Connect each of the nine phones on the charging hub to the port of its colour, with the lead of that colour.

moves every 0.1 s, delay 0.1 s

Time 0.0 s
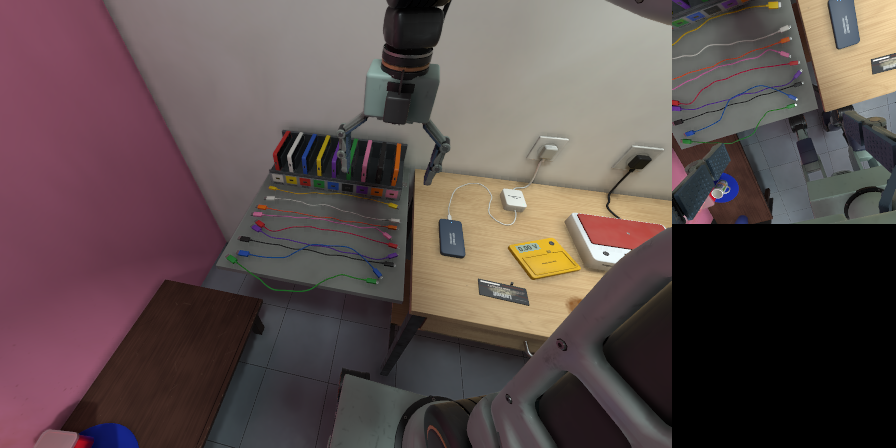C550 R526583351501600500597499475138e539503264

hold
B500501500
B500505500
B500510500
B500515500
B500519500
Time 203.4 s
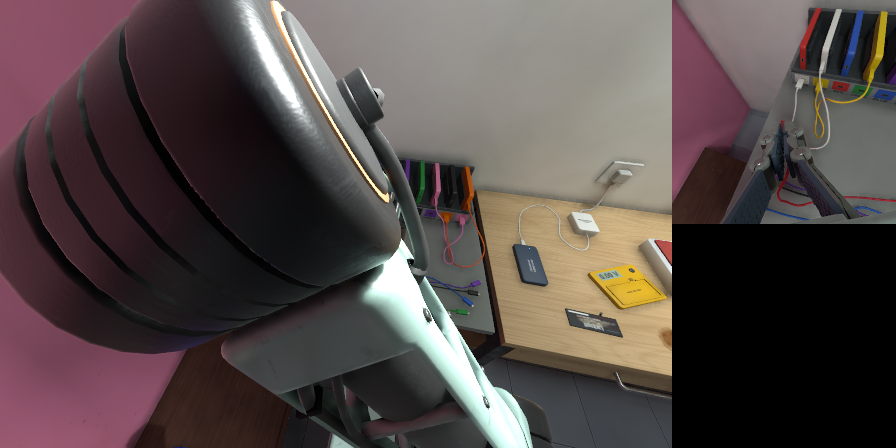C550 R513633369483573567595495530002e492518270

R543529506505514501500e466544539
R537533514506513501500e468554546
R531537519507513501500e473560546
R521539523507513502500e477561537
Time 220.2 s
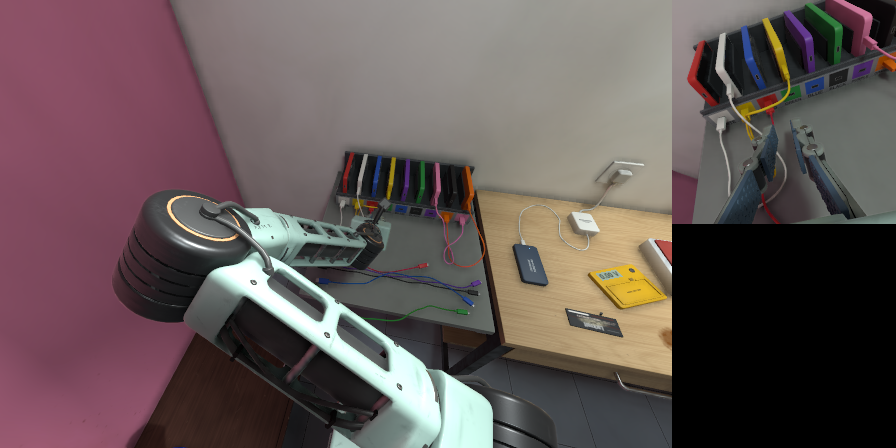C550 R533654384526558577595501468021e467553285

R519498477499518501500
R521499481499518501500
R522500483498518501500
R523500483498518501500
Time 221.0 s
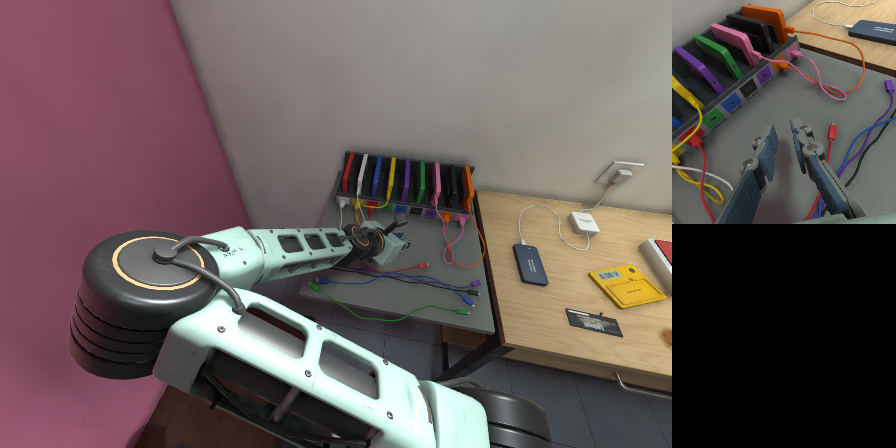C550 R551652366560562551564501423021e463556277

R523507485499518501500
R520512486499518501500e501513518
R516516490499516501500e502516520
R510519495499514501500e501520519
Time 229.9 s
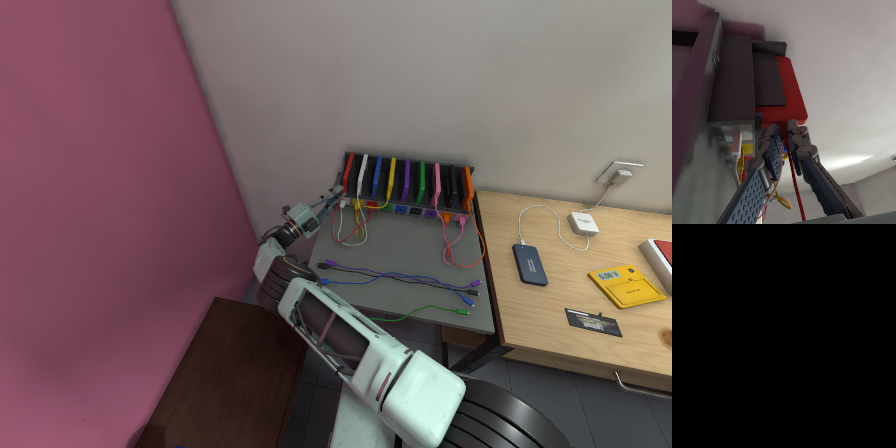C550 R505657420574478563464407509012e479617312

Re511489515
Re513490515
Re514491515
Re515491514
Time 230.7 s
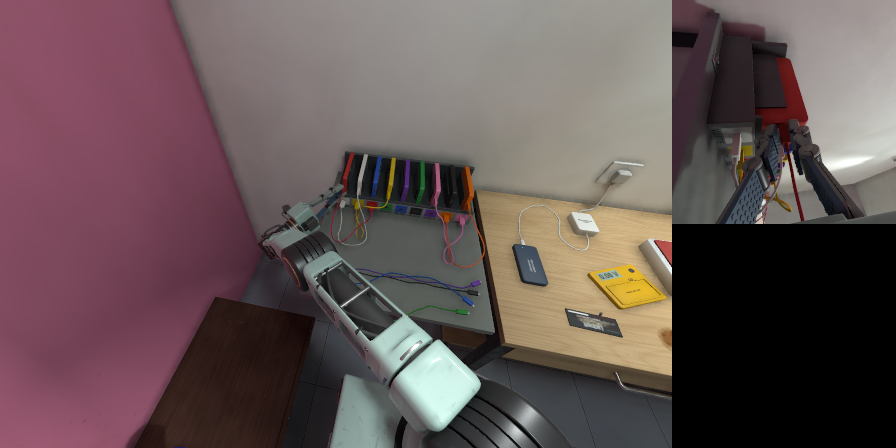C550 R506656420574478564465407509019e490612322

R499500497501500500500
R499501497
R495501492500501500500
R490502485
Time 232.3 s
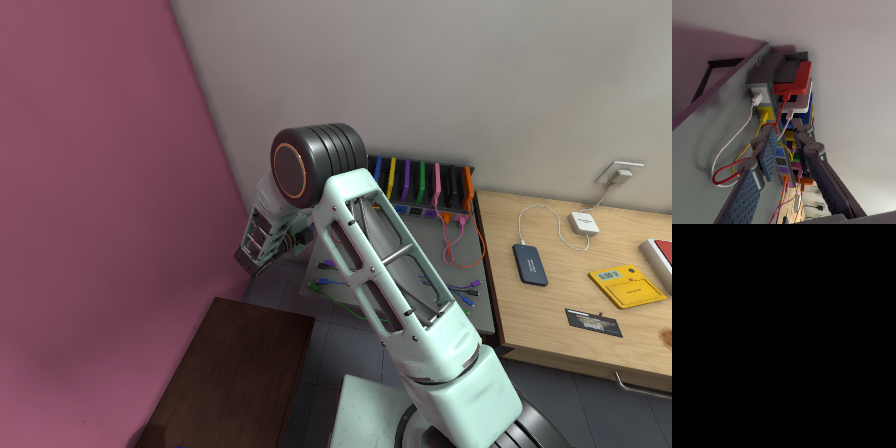C550 R495648390553530579500406535023e497553319

R500499480489493513500
R500499481490493513500
R500501481490493513500
R500502480489493513500
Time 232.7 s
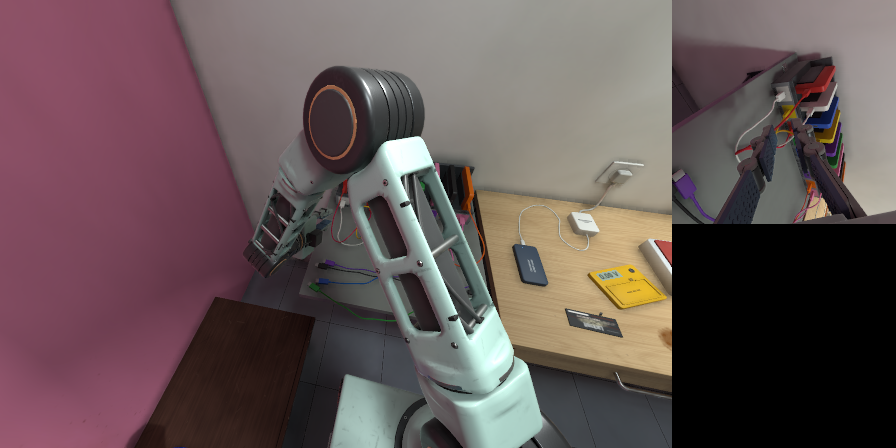C550 R495647381536551578513414550023e509536314

R501502481489493513500
R501502482490492514500
R501502482490492513500
R501503482489492513500
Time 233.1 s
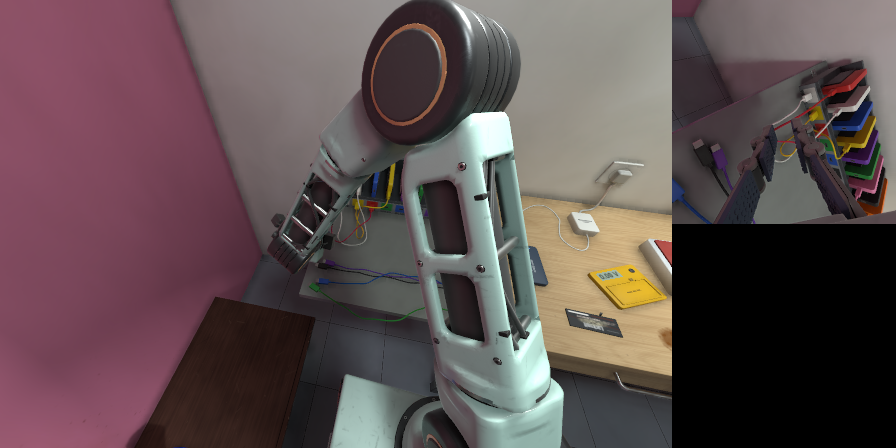C550 R496648372515568572522427564023e522524307

R501503482489492513500
R501503482490492513500
R502503482490492513500
R502503482490492513500
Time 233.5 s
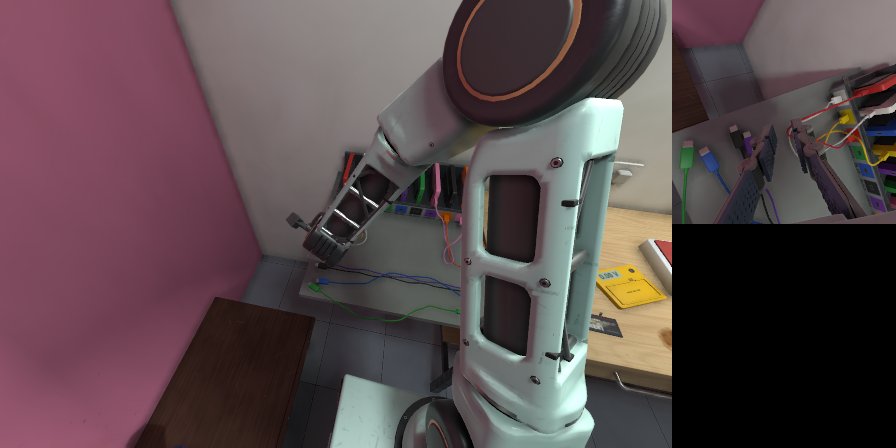C550 R496649364492579561527443578023e535517300

R502504482490493513500
R502505482489492513500e551506503
R502505483489492513500e562515507
R502505485490492514500e565522508
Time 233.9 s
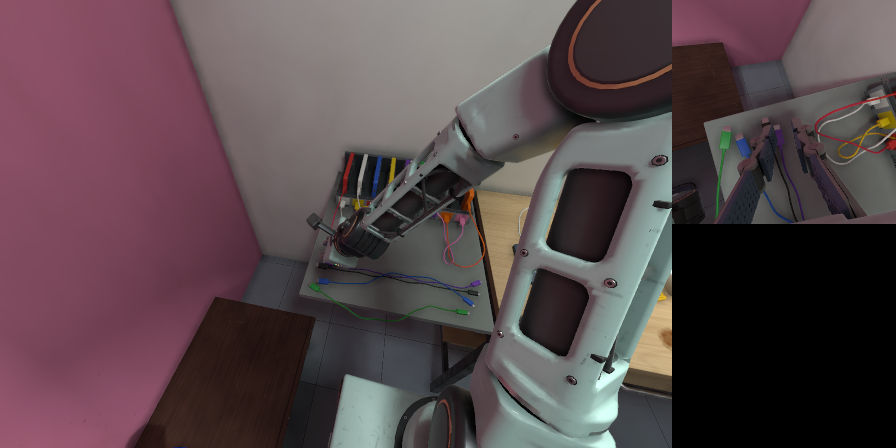C550 R497651355470584545526461588023e552516299

R501507485490492514500e563528508
R501509486490492514500e557532507
R502511487490492514500e548534507
R502514489490492513500e537533509
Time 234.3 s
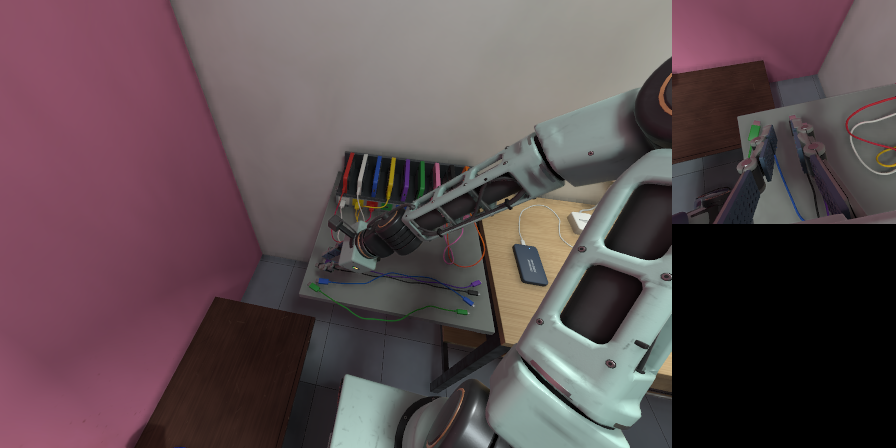C550 R497655348446580526520483596023e583530302

R502516493491493512500e524529512
R501516497492494511500e513525514
R501515499494495508500e506520514
R502515500495496505500e501515513
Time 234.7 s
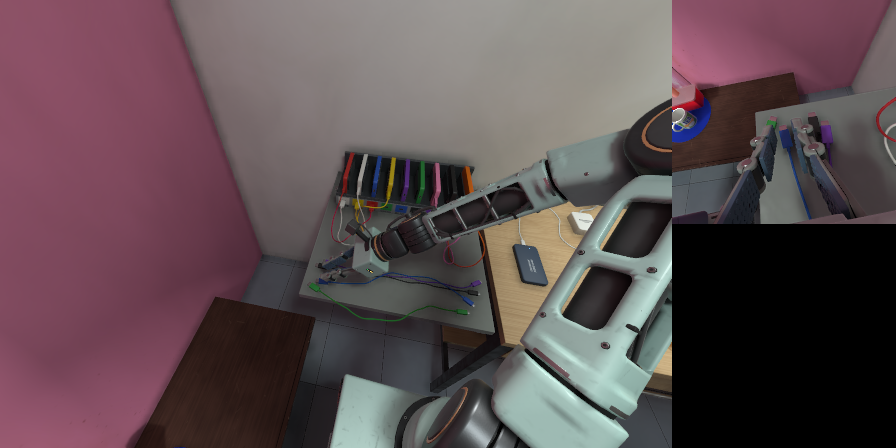C550 R498661346433573512513496599023e590540306

R501509500497498503500e498508508
R500503500
hold
hold
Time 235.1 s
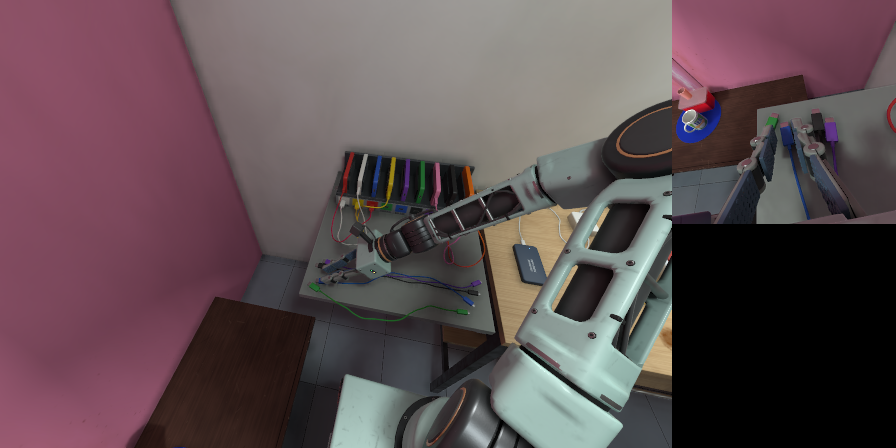C550 R498664346429570507511500599023e590544310

R499509500
R498517499500499500500e499513511
R499518499
R499514500
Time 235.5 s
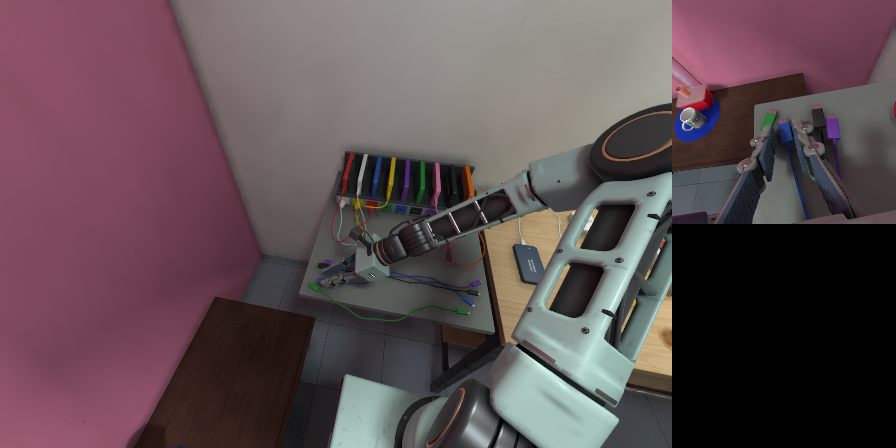C550 R498669345429570507510500600023e590548313

R500508500
R500503500
R500503500500500499500
hold
R500503500500500499490
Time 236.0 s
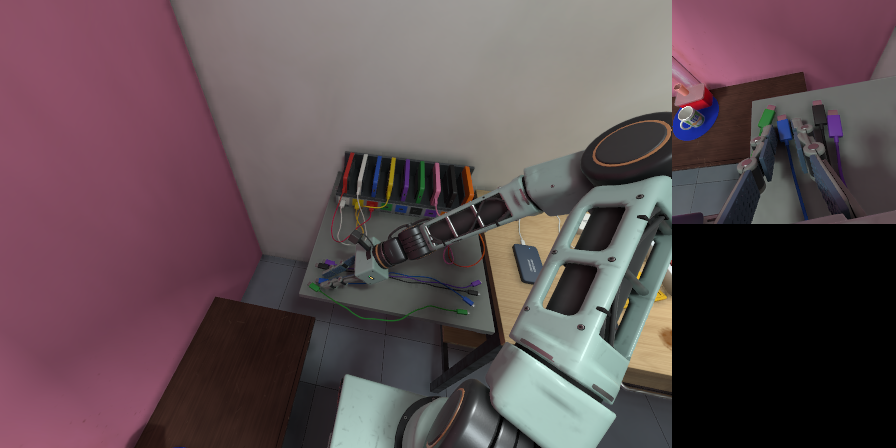C550 R498671346429570507510500600023e591550314

R500503500500500499490
R500503500500500499490
R500503501500500499484
hold
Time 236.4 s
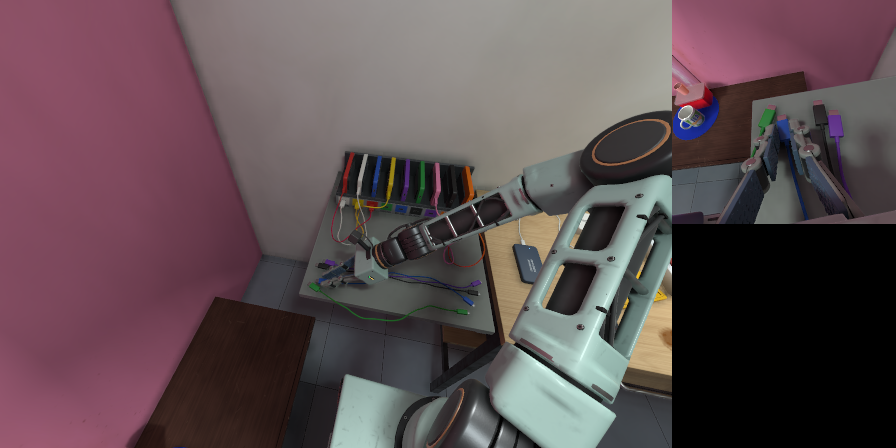C550 R497671345429570507509500600016e590550314

hold
hold
R501502501
R501499501
R500489501500502500500
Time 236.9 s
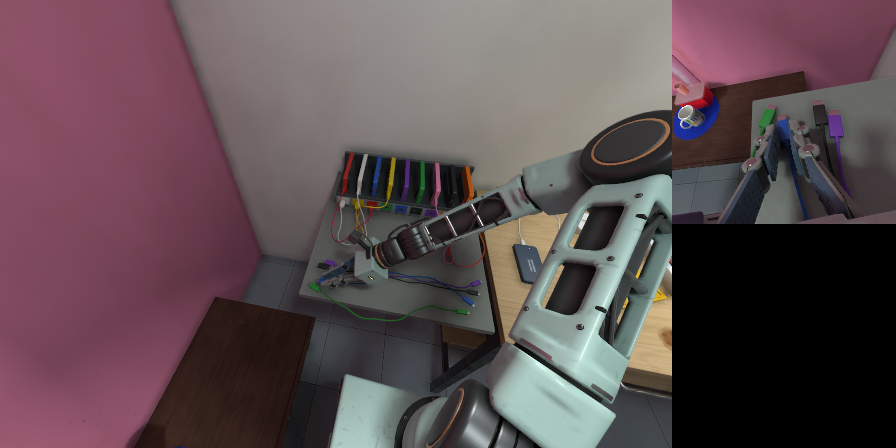C550 R498671345429570507509500600015e590550314

R499477499500504500500
R500466498500509500500
R499460497500514501500
R499458496500516501500
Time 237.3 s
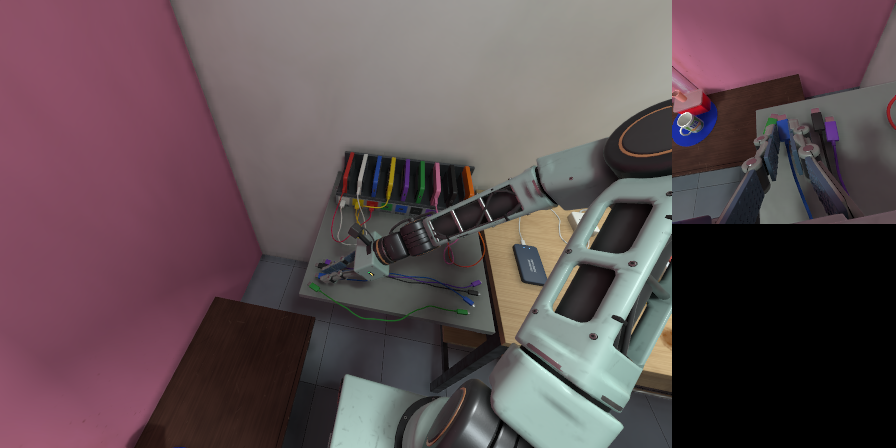C550 R498659345431571514520500598015e592539304

R501458497500517501500
R506461502500518501500
R513465509501518501500
R521476515501517501500e517497470
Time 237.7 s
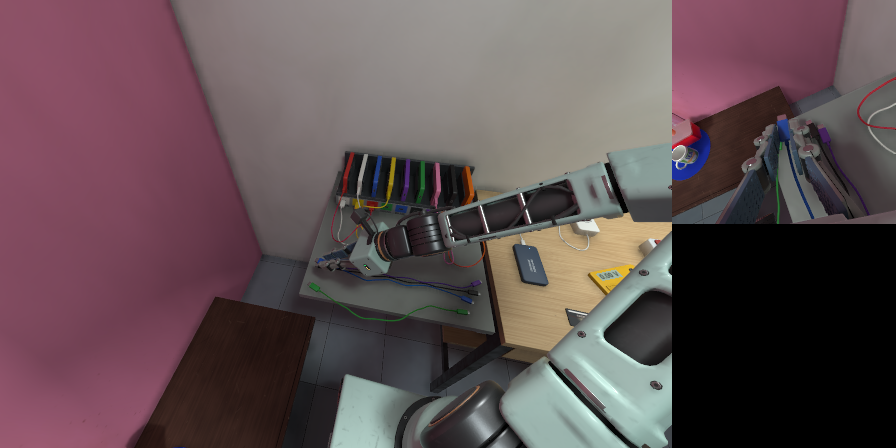C550 R499642345437571532545500589015e600533287

R528487521500518501500e519507478
R530497524500518501500e527523486
R531502524500518501500e530531492
R531504524501518500500e527532495
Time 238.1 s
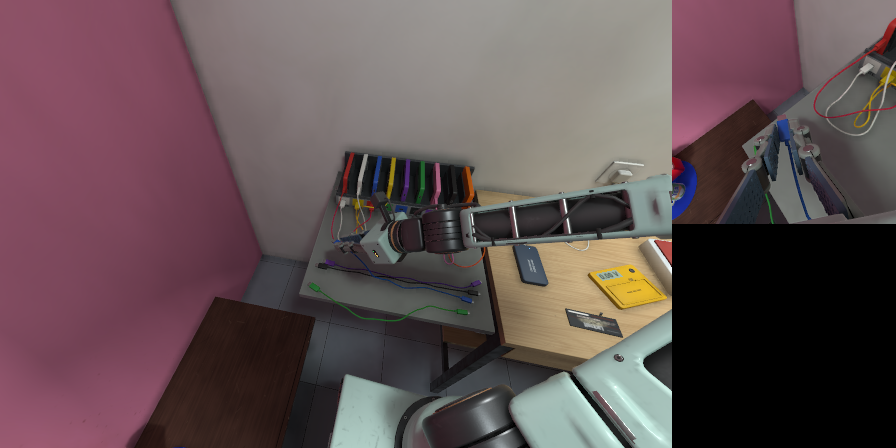C550 R510637353446571546565500576015e606536281

R531504524501519500500
R530504524500518500500
R530504525500518500500
R530505525500518499500
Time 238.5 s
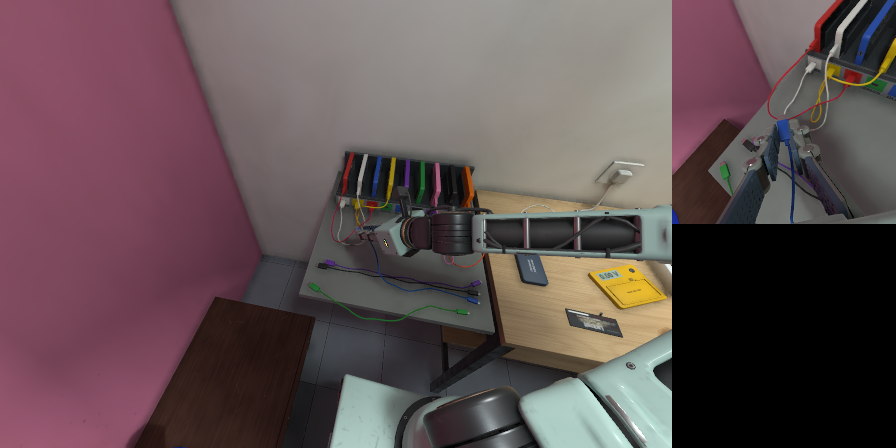C550 R525639365462570560585500553015e617552279

R530504525500518499500
R529504524500518500500
R529504525501519500500
R529505526501518500500
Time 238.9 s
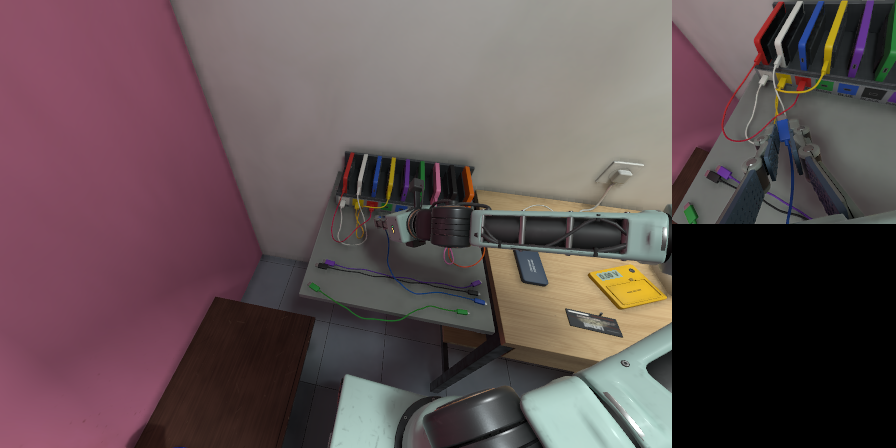C550 R538641376480570569596500528015e619559283

R528505526500518500500
R527508526500518499500
R525514526501518499500
R519524524501518500500
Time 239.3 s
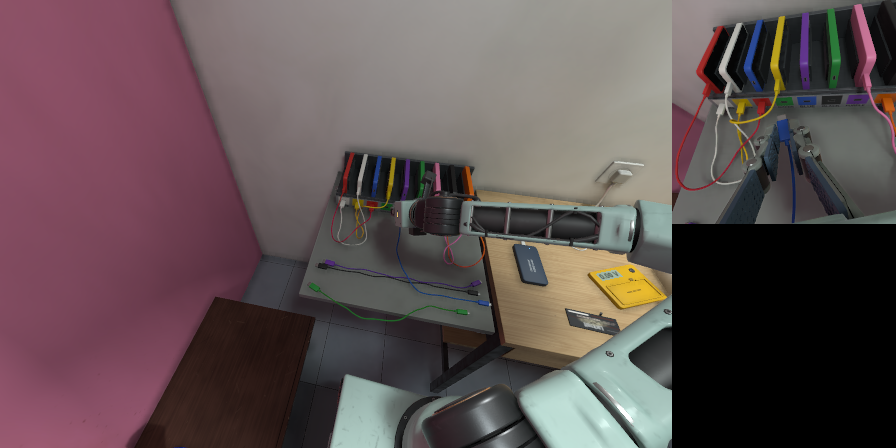C550 R549643386497570571600500504015e618562289

R513532522500517500500
R507535518500511499500
R503535514500505500500
R502527512
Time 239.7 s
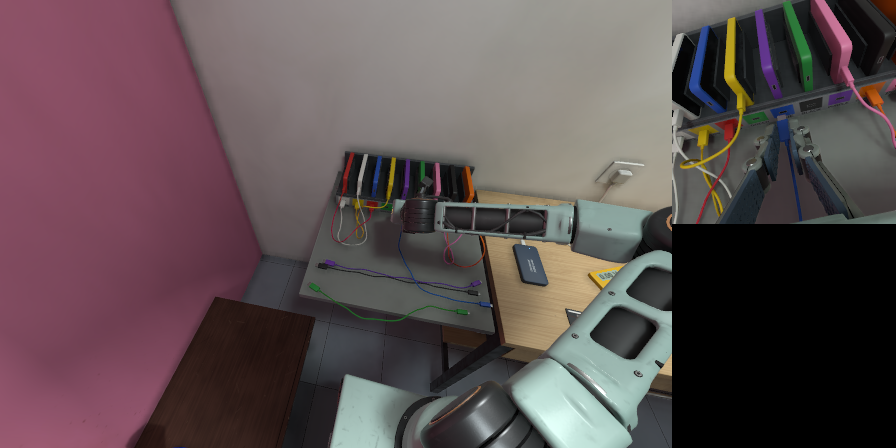C550 R556656396514570570598500480015e614574302

R501518511
R500509506
hold
hold
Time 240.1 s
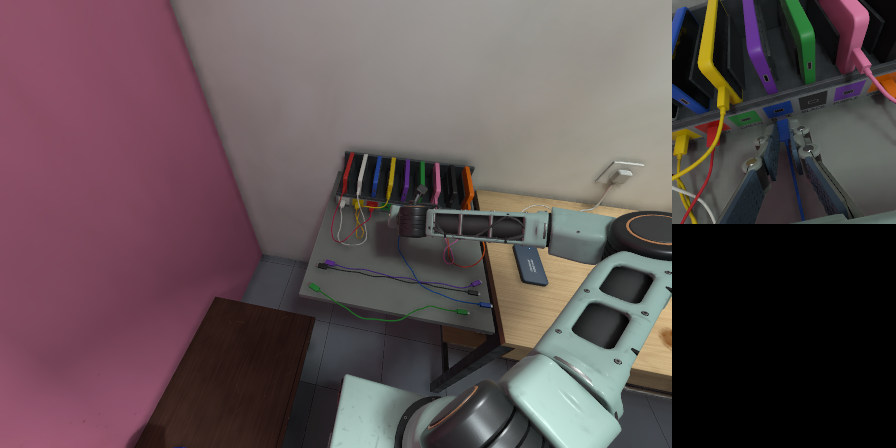C550 R556665400515570570598500479015e612581306

hold
hold
R500499503
R500499506
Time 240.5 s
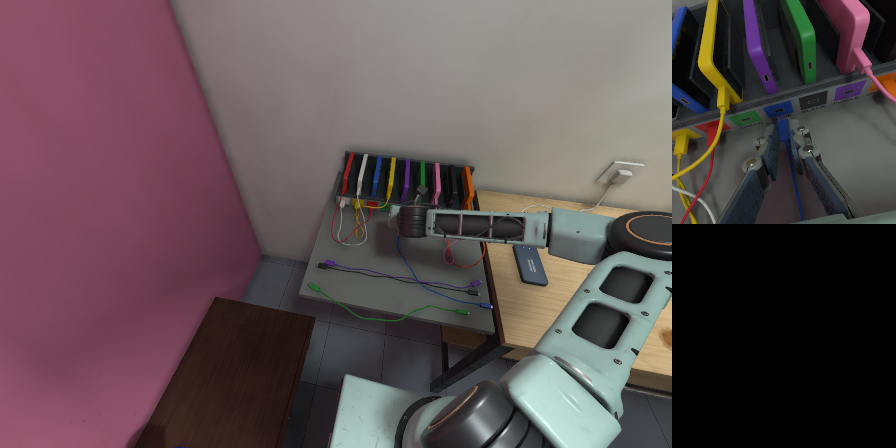C550 R556665400515570570598500479015e612581306

R501499506499499500500
R501500504
R501500504500500500500
R501500505
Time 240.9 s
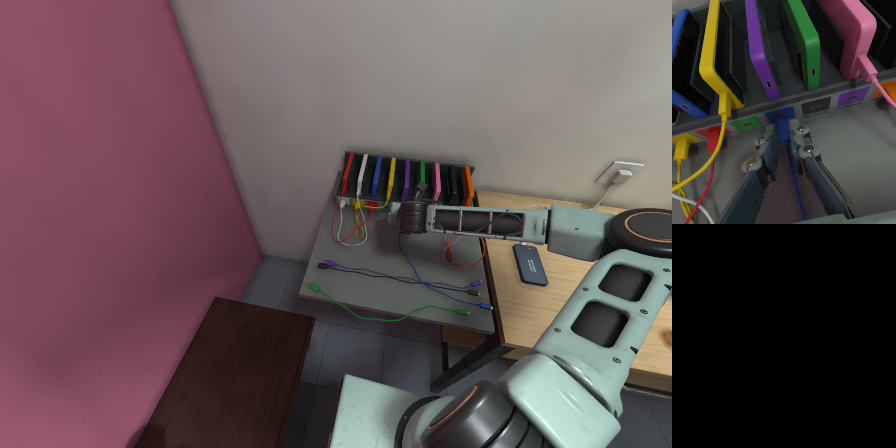C550 R557664402514570570598500480015e611580307

R502500507501500500500
R503499509502500499500
R504498512
R505498515503500499500
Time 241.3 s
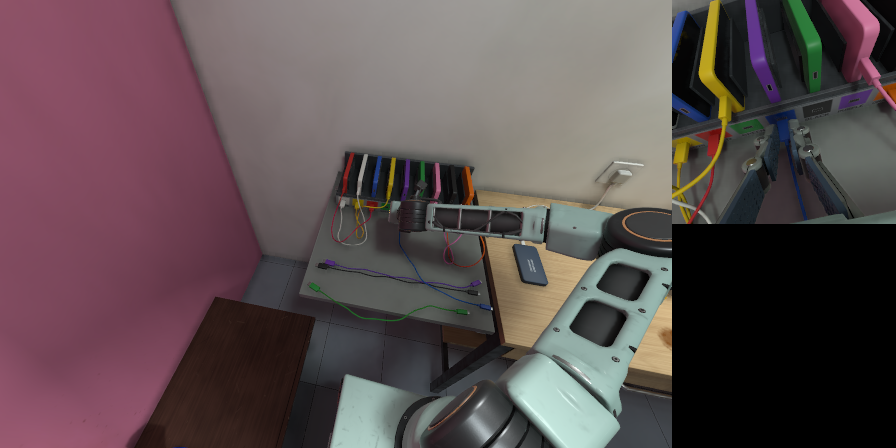C550 R557664404514570570598500480015e611580308

R505497516504500499500
R506496518505500499500
R505497515
R504498509503501499500
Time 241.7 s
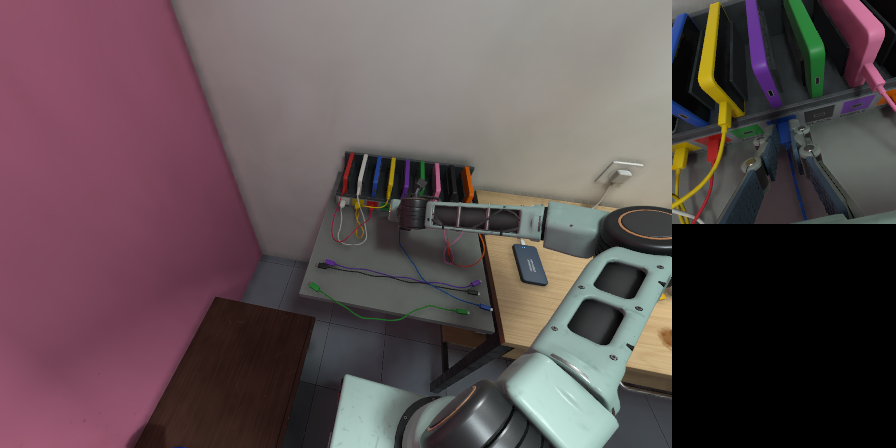C550 R557664406514570570598500480016e611580308

R502498505502501499500
R501499501501500500500
R500500499500500500500
R499500497
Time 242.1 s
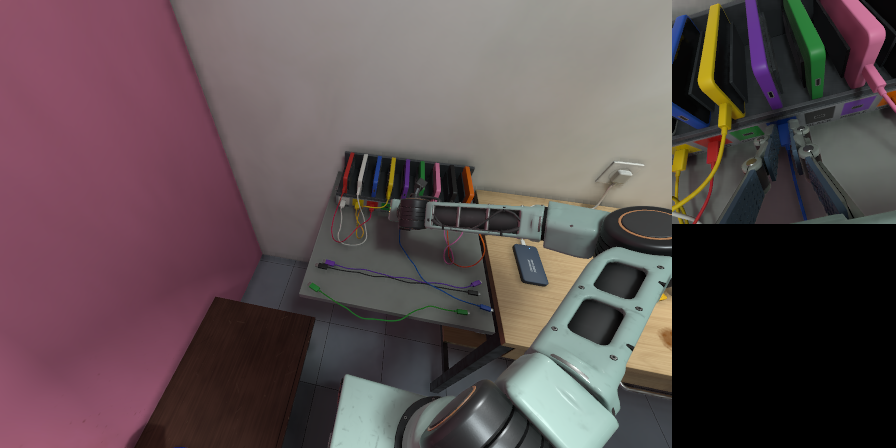C550 R557664406514570570598500480015e611580308

R499500497499500500500
hold
hold
R500500498500500500510
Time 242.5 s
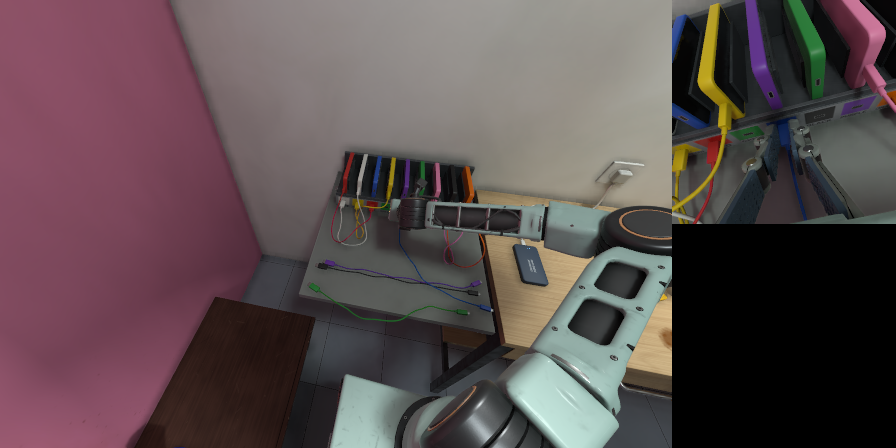C550 R557664406514570570598500480015e611580308

R500499499500500500508
R499496497
R498494491
R497493484
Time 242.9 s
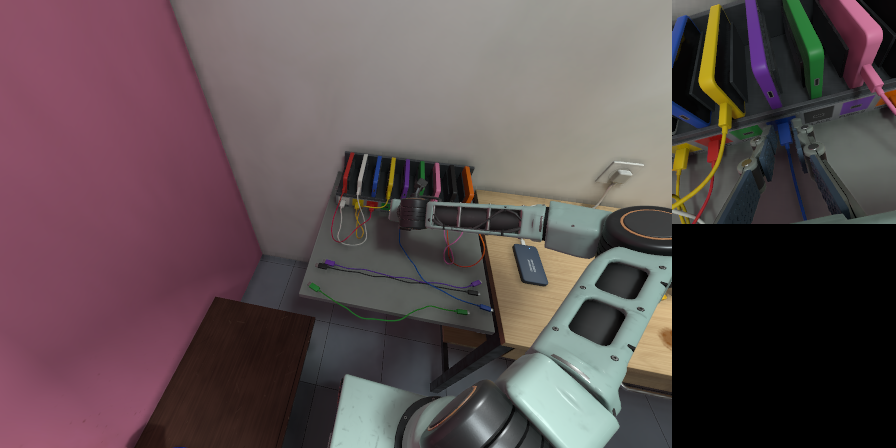C550 R557663404514570570598500480023e611579307

R496493481e506498492
R496495479
R495497480
R497499488
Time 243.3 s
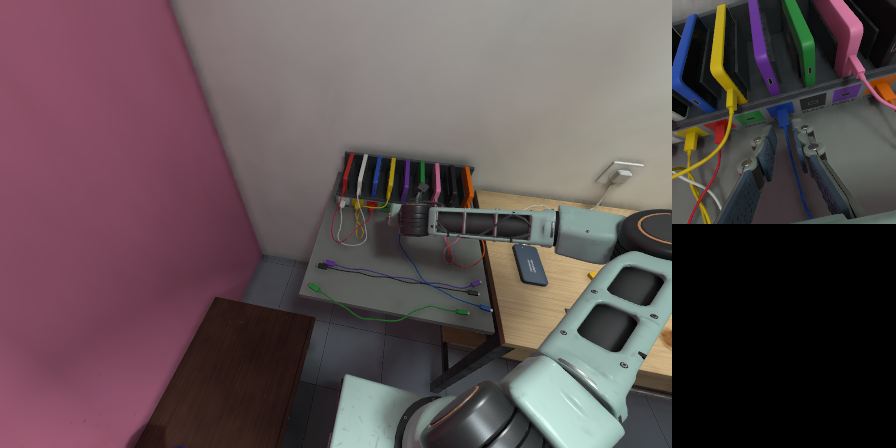C550 R555661396514570570598500480023e614578303

R499500496
hold
hold
R500499500
R500495500e500495500
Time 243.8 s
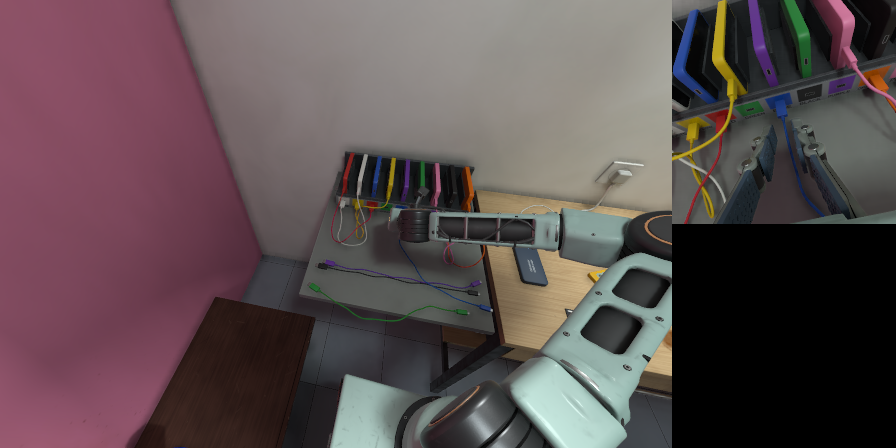C550 R555661394514570570598500480023e614578303

R500488500e500488500
R500481500e500481500
R500476500e500476500
R500473500e500474499
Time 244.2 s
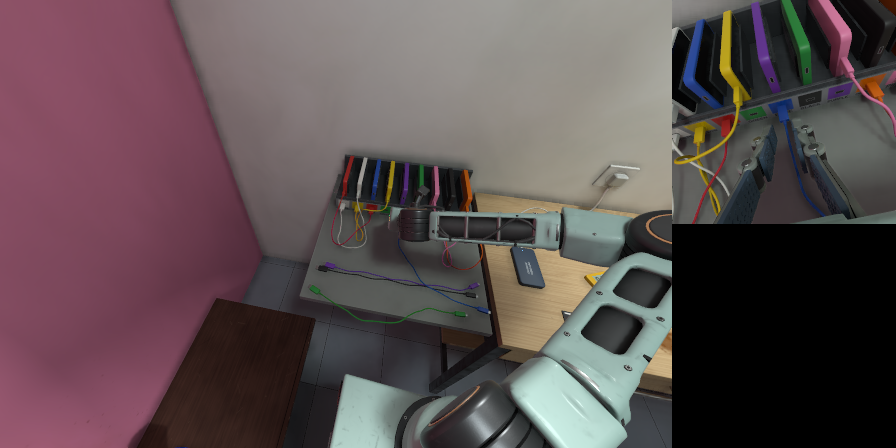C550 R555660394514570570598500480023e614577303

R500475500e500475499
R500480500e500480500
R500481500e500481500
R500481500e500482500
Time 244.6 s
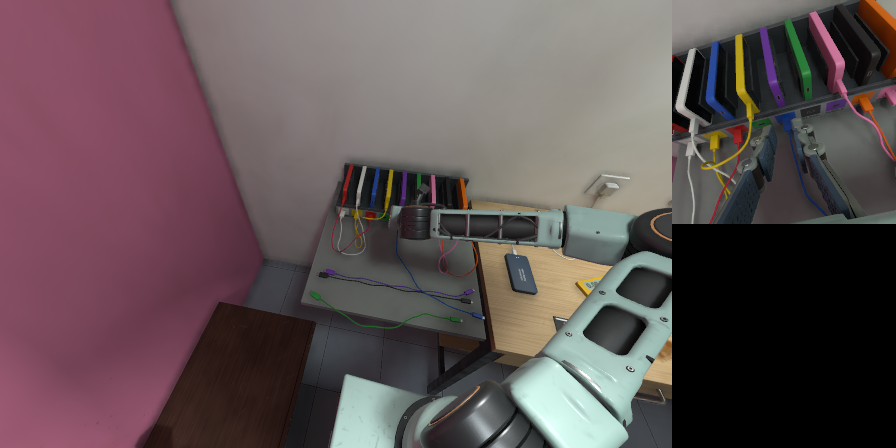C550 R555659394514570570598500480023e614575303

R500484500e500484501
R500491500e500490502
Re500497501
R500501500
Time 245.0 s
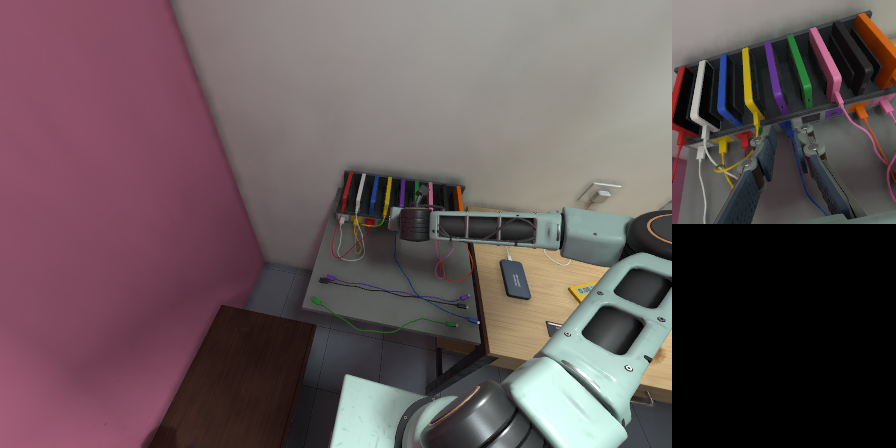C550 R555661394514570570598500480023e614578303

hold
hold
R499500499
R496501494500497500500
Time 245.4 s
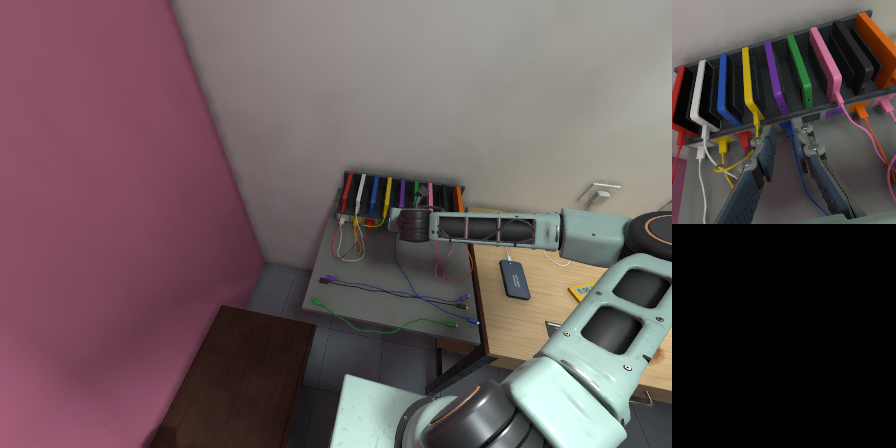C550 R555661394514570570598500480023e614578303

R492502488501494500500
R489502483501491500500
R486504480501488501500
R484505477501486501500
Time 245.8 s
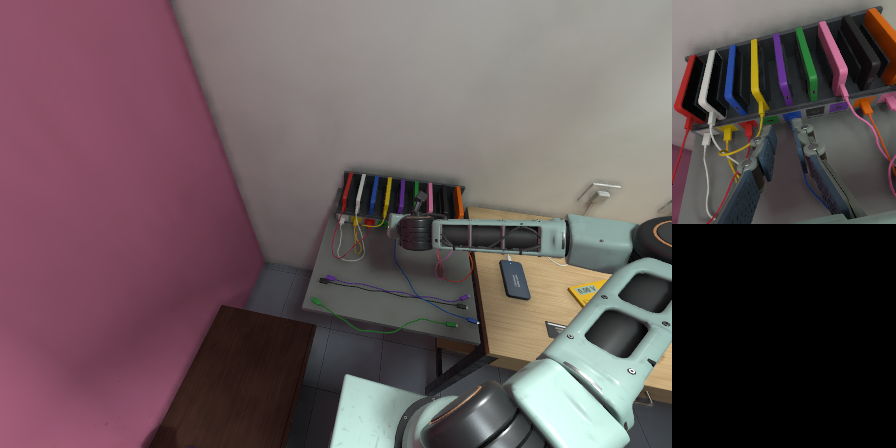C550 R551662388506569572600500491023e617578298

R483505474501484501500
R482505473502483501500
R481506473502482501500
R480506474501483500500
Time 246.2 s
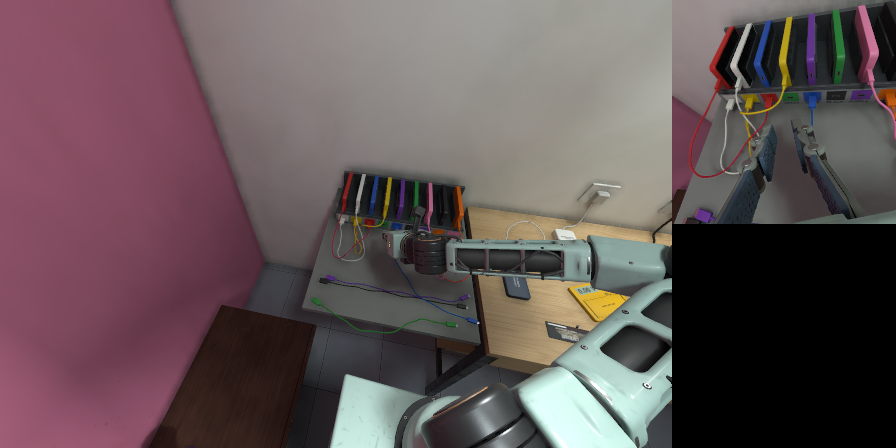C550 R543664376488567573599502515023e622579289

R479506474501483500500e511515478
R477506476501482501500e513524475
R476506478501482502500e510524478
R475506480501483501500e506520485
